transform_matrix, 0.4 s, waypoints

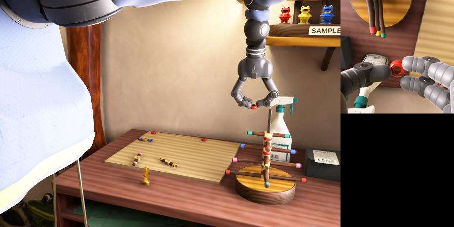R 743 -395 261, 20 1 -98, -10 99 -1, 13, tips 0 -20 159, 15 16 160, -15 15 160. Base. Camera -331 -591 524, 87 42 -27, 43 -90 0
matrix: -0.974 -0.101 0.200 0.743 -0.100 0.995 0.013 -0.395 -0.201 -0.007 -0.980 0.261; gripper: 0.013; thumb: 0.000 -0.020 0.159; index: 0.015 0.016 0.160; middle: -0.015 0.015 0.160
base: 0.000 0.000 0.000

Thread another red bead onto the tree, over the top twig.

matrix: -0.974 -0.158 0.161 0.681 -0.156 0.987 0.023 -0.438 -0.162 -0.002 -0.987 0.309; gripper: 0.010; thumb: 0.000 -0.018 0.158; index: 0.015 0.014 0.159; middle: -0.015 0.014 0.160
